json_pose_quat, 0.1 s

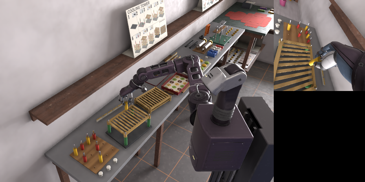R 391 -456 197, 0 0 -100, 99 15 0, 11, tips 13 26 105, 20 49 105, 5 50 105, -8 35 47, -18 35 43. Base. Camera 361 587 1090, -2 -79 -61, -100 3 1
{"arm": {"position": [0.391, -0.456, 0.197], "rotation": [0.000, 0.650, 0.760, 0.002], "gripper": 0.011, "thumb": [0.013, 0.026, 0.105], "index": [0.020, 0.049, 0.105], "middle": [0.005, 0.050, 0.105], "ring": [-0.008, 0.035, 0.047], "little": [-0.018, 0.035, 0.043]}, "base": [0.000, 0.000, 0.000]}

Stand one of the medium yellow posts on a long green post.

{"arm": {"position": [0.367, -0.510, 0.196], "rotation": [0.000, 0.711, 0.703, 0.003], "gripper": 0.000, "thumb": [0.014, 0.034, 0.102], "index": [0.019, 0.045, 0.104], "middle": [0.005, 0.046, 0.104], "ring": [-0.008, 0.035, 0.048], "little": [-0.018, 0.034, 0.043]}}
